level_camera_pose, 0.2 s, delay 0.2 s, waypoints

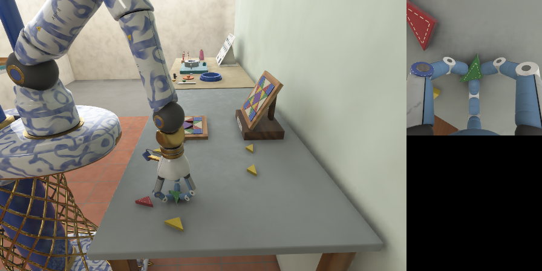R -83 465 477, 0 100 0, 84 0 55, 22, tips 0 -19 133, 16 10 133, -16 9 133. Base. Camera 470, -1 49 87, 100 1 0
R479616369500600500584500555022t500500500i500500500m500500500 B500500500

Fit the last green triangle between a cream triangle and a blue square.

R479616369500600500584500554006t500501499i497498498m504498497
